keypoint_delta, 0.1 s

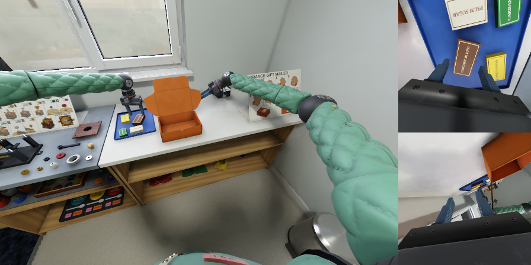R 15 437 835, -84 52 -12, 3 -18 -98, 50. L -406 501 720, 1 100 0, -100 1 0, 69. Base. Camera 1346, 0 68 73, 100 0 0

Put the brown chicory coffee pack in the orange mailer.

R500500500 L500536500500501501500501500 B500500500
